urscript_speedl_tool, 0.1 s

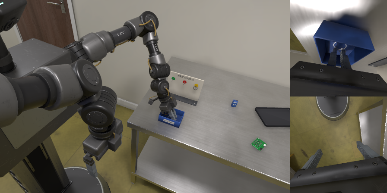R -84 533 322, 0 100 0, 48 0 88, 110. L 204 806 738, 46 86 -21, 40 0 91, 13. Base. Camera 827, 4 67 74, 100 -6 0

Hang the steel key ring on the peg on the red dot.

speedl(in_tool([0.000, 0.000, 0.000, 0.00, 0.00, 0.00]), a=5) # right
rq_move(0) # right
speedl(in_tool([0.047, -0.034, -0.029, 0.00, 0.00, 0.00]), a=5) # left
rq_move(224) # left
set_base([0.000, 0.000, 0.00])
